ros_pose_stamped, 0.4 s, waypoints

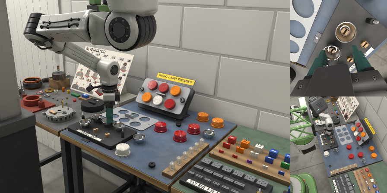R 562 331 79, 0 0 -100, -72 -70 0, 67. Base. Camera -262 -526 613, 73 58 -35, 63 -78 2
pose: {position: {x: 0.5625, y: 0.3313, z: 0.0792}, orientation: {x: -0.921, y: 0.389, z: 0.001, w: 0.000}}
gripper: {position: 0.0669}
base: {forward: 0.0000, left: 0.0000, turn_left: 0.000}

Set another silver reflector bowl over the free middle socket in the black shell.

pose: {position: {x: 0.6482, y: 0.2067, z: 0.0741}, orientation: {x: -0.913, y: 0.407, z: 0.001, w: -0.001}}
base: {forward: 0.0001, left: -0.0001, turn_left: 0.000}
